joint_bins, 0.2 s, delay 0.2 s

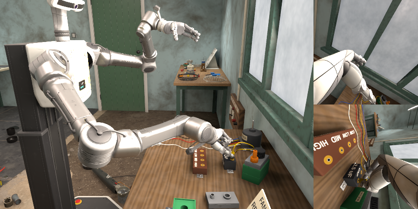R joints 38 49 -45 93 62 -31 -58, 772 -244 66, 71 -5 -70, 12 99 6, 0, tips 17 39 134, 17 60 135, 7 49 67, -11 47 60. L joints 60 46 -22 134 41 -92 119, 624 103 514, 41 -77 -49, -89 -46 -3, 104, tips 9 10 133, 25 -112 135, 7 -113 135, -11 -113 131. Torso joints 729. Base. Camera 508 -1086 547, -3 95 -30, 100 3 -2

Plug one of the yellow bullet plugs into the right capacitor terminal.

128 127 128 127 128 129 127 0 128 128 128 128 127 128 128 128 128 128 128 128 128 128 128 128 128 128 128 255 128 128 128 128 128 128 128 128 128 128 128 128 128 128 128 128
